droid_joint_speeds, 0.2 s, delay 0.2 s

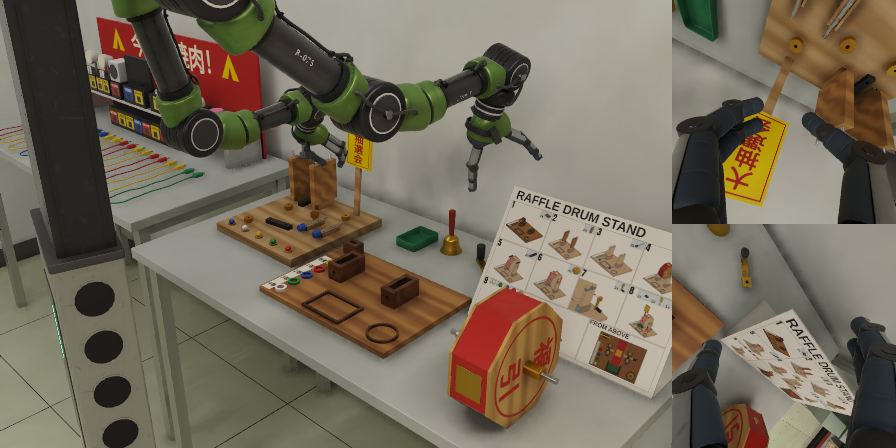R joints -11 44 54 16 -106 25, 745 -62 321, 46 8 -88, 87 -26 43, 126, tips 0 -75 146, 12 74 147, -12 74 147. L joints 18 8 86 -37 -79 -53, 583 447 207, 56 17 -81, -57 79 -23, 38, tips 0 27 144, 12 -28 146, -12 -28 146. Torso joints 842. Base. Camera -217 -1250 905, 39 82 -43, 90 -44 -3

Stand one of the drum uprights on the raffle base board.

[0.00, 0.00, -0.01, 0.00, 0.00, 0.00, 0.00, 0.000, 0.000, 0.000, 0.000, 0.000, 0.000, 0.000, 0.000, 0.000, 0.31, 0.03, -0.21, -0.08, 0.62, -0.54, 0.64, 0.000, 0.000, 0.000, 0.000, 0.000, 0.000, 0.000, 0.000, 0.000, 0.000, 0.000, 0.000, 0.00]
